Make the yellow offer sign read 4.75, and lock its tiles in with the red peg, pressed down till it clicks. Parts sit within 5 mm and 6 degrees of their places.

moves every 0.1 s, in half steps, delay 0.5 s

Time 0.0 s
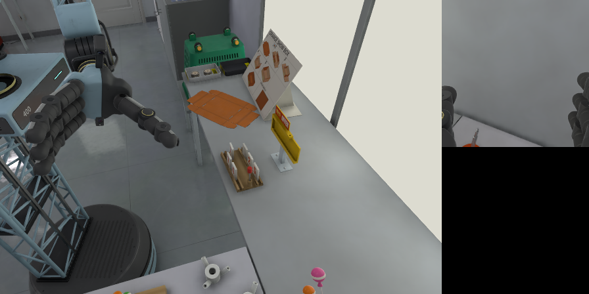C543 R454569330539506408412472461152t500408676i530590678m500590678r470590678e394473455

hold
B502500504
B507500516
B514500532
R505500504 B520501547
B525501559
R502500503 B528502566
B530502570
B530502569
B528502563
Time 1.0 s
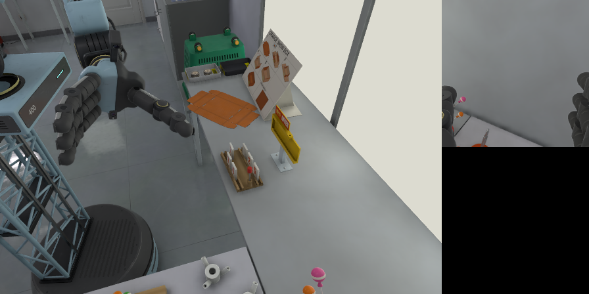C543 R463569338545506411415472455152t500408676i530590678m500590678r470590678e396472458

B524501554
B518501541
B511500525
R498500497
R495500493
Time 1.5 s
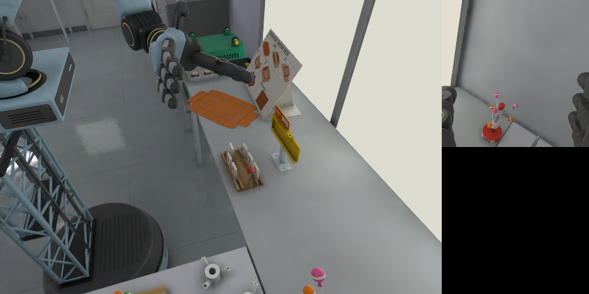C543 R495569377564506423427472437152t500408676i530590678m500590678r470590678e401473477

hold
hold
hold
hold
R500498500
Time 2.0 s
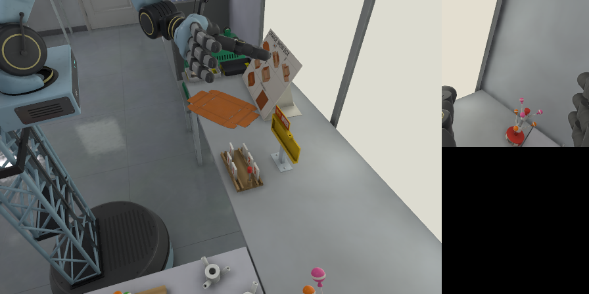C543 R506569396571506430434472430152t500408676i530590678m500590678r470590678e402473488

hold
hold
hold
Ri500501500r500501500
Ri500508497r500508497
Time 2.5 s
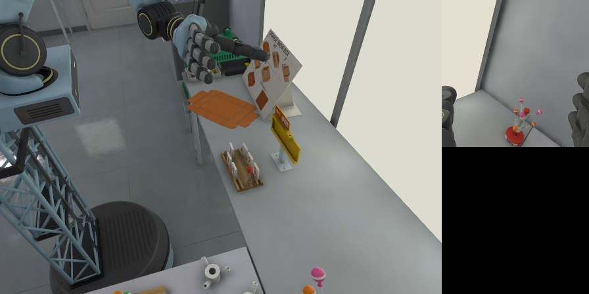C543 R505569395572506430434472430152t500408676i530590678m500590678r470590678e402473488

Ri500517491r500517491
Ri500528483r500528483
Ri500523485r500523485
Ri500517488r500517488
Ri500509493r500509493
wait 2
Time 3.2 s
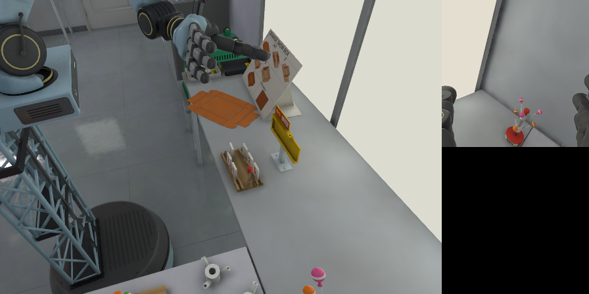C543 R505569395572506430434472430152t500408676i530602673m500590678r470602673e402472488

R506510501t500503500m500498500
R511522502503500501500t500506500m500494500
R516540501508502502500t500509500m500491500
R516554499518502502500t500510500m500490500
R512566497531504503500t500510499m500490499
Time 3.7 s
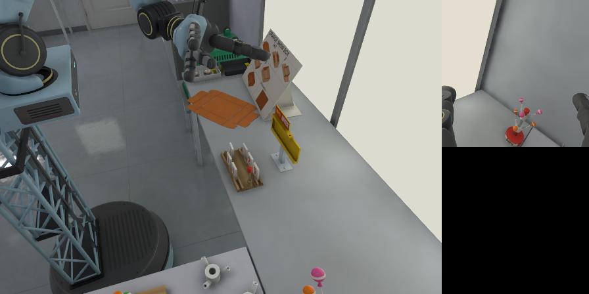C543 R505569395572506430434472430152t500407676i530624658m500590678r470624658e402472488

R510572493542506505500t500509499m500490499
R504578492551512507500t500507500m500490500
R498584489556516508500t500506500m500490500
R493586493560518510500t500506500m500489500
R487586492560522510500t500507500m500489500
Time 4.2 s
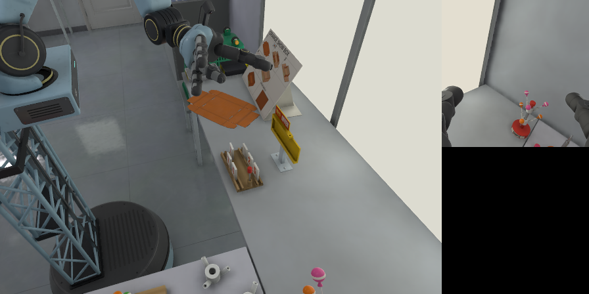C543 R508578395571513430434478429137t500418676i530623658m500579679r470623658e407476489

R481584494558526511500t500508500m500489500
R481584496555526513500t500508499m500489500
R477578499550526512500t500509500m500495500
R476572497542524512500t500509500m500495500
R476564500530520511500t500509500
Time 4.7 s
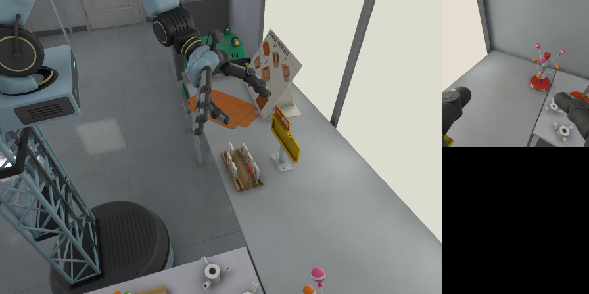C543 R508600394560547436425507434110t500429676i530623658m500562678r470623658e411474478

R477558501520512508500t500509500
R480546502511506505500t500499500i500501499m500495500r500501499
R484530494t500506500i500498501m500484498r500498501
R492516498t500502500i500502498m500501500r500502498
R498504504500500500500t500504500i500503497m500505501r500503497
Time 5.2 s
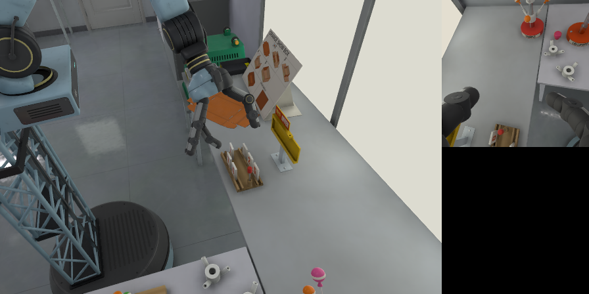C543 R502621393542577451411522460088t500440676i530623658m500551678r470623658e418476472

Rt500503500i500503497m500508501r500503497
Rt500502500i500505496r500505496
R501502502i500504496m500498500r500504496
R502508511t500504500m500494500
R505514521t500507500m500490500
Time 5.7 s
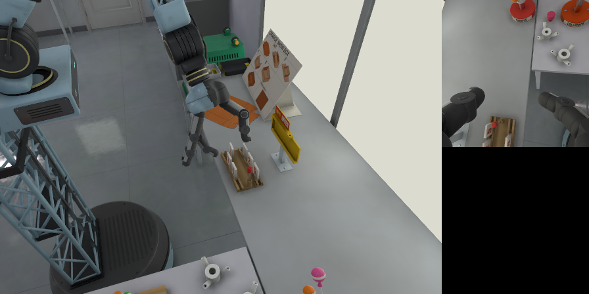C543 R499630393537581454409522465071t500446676i530620661m500541677r470620661e424477465

R510526539501500502500t500510500m500489500
R513536554t500512500m500488500
R513538554502500503500t500512500m500488500
R511532544503500505500t500512500m500488500
R510526536505500507500t500512500m500489500
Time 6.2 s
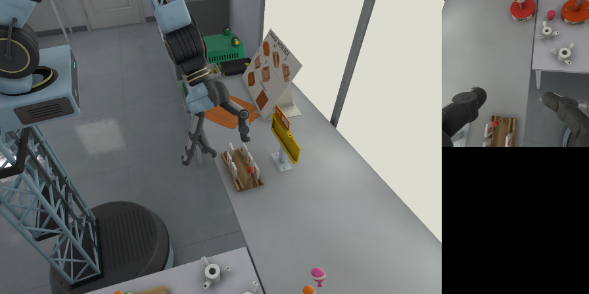C543 R499631394537581454409522465072t500450676i530620661m500545678r470620661e424478466

R510524536505500507500t500512500m500494500e507576624
R513524540505500507500t500506500m500494500e504572604
R515532550508502512500t500506500e507572588
R518546565512502518500t500503499m500496499e510574575
R522558582515502521500t500507498i500503498m500491497r500503498
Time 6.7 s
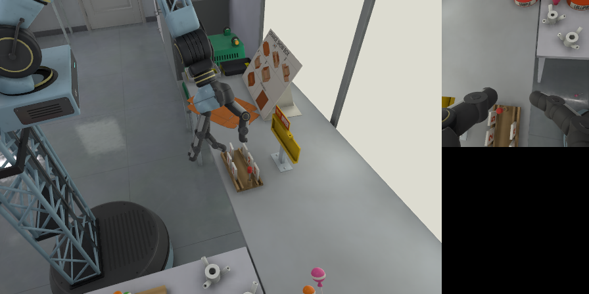C543 R502639406535583456408520466039t500465676i530620661m500528678r470620661e428486479

R526566591517502525500t500503500i500505496m500499500r500505496
R528570597520502525500t500502499i500504496m500497499r500504496
R529572599521502527500t500500501i500503497m500504501r500503497
R529572599521502527500
R528570594519502524500i500505496r500505496
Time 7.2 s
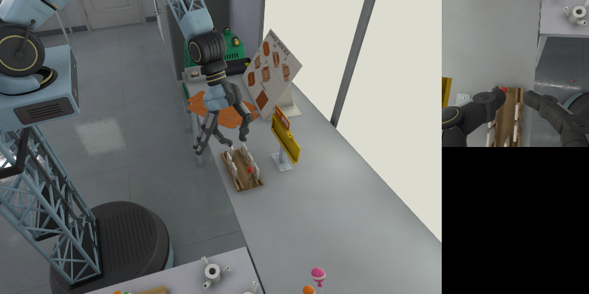C543 R505648420525589462406513468021t500475676i530620661m500520678r470620661e430504505

R526564587518502519500
R522554575513500513500i500502498r500502498
R518542558509500506500
R512530543
R507518524503500501500
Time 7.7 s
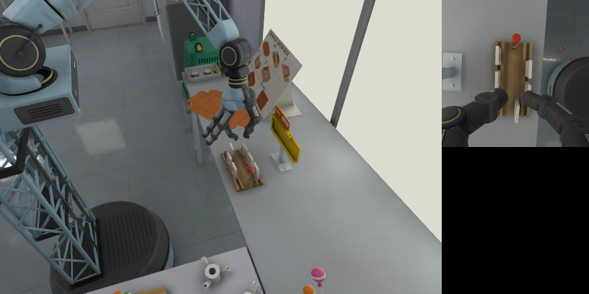C543 R511666445503597476404495471018t500478676i530622660m500519678r470622660e436526517

R502508511
hold
hold
hold
R501510497
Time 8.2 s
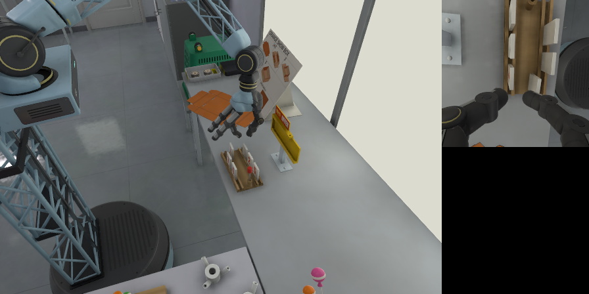C543 R515677460494598483405489472018t500478676i530625657m500520678r470625657e441538518

R499524496
R498538497501498497500
R498546497
R498544497
R499540498
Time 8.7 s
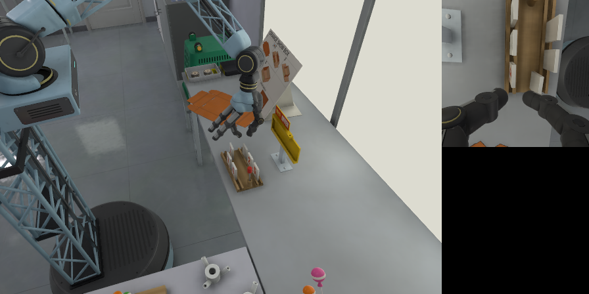C543 R516678461494598484405489471018t500478676i530625657m500520678r470625657e441539518

R500532500
R500524500
hold
R500504500
R500500500
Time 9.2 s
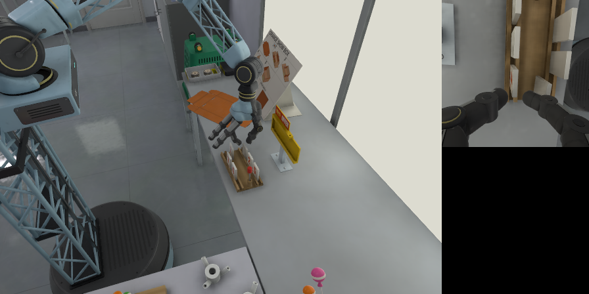C543 R515688461495599484405490471018t500478676i530625657m500520678r470625657e444544518

hold
Rt500502500m500499501
Rt500506500m500496501
Rm500495500
Rt500506500m500494500
Rt500506500m500494500
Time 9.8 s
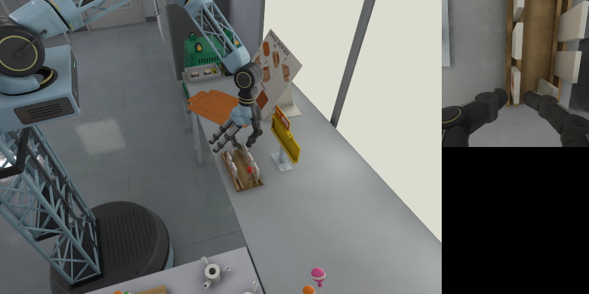C543 R515693461495599484405491470018t500478676i530625657m500520678r470625657e445547517

Rt500506500m500494500
Rt500501499m500498499
Rt500505498i500498502m500491496r500498502
Rt500509495i500493506m500483492r500493506
Rt500513494i500493506m500479490r500493506
R500498500t500513494i500492506r500492506
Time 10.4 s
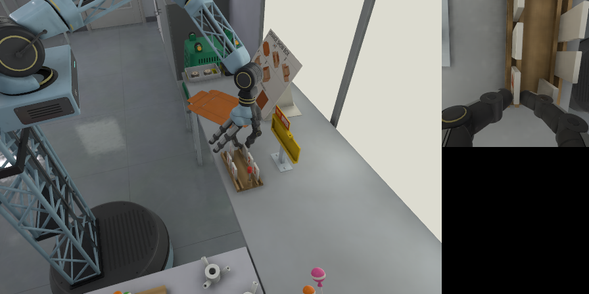C543 R515693461495599484405491470007t500484676i530625657m500515678r470625657e445547517

R500486500t500513494i500492506r500492506
R500472500i500492506r500492506
R500452500i500492505r500492505
R498438501500502500500i500492505r500492505
R498430504502508496500i500492505r500492505
